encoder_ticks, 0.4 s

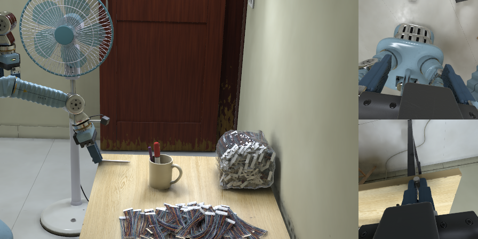R joints 106 -40 89 107 11 49 -151, 507 -267 718, 26 -27 -93, 71 71 0, 8. L joints -70 20 -19 64 -7 113 48, 312 -21 967, 0 0 -100, 0 -100 0, 94. Torso joints 255. Camera -615 -1696 1571, 69 63 -36, 69 -72 4
3257,1590,3065,3267,2176,2605,326,8,1257,2272,1826,2772,1971,3335,2599,94,255

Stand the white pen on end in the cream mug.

3203,1616,2943,3165,2195,2700,413,0,1257,2272,1826,2771,1971,3336,2599,94,254
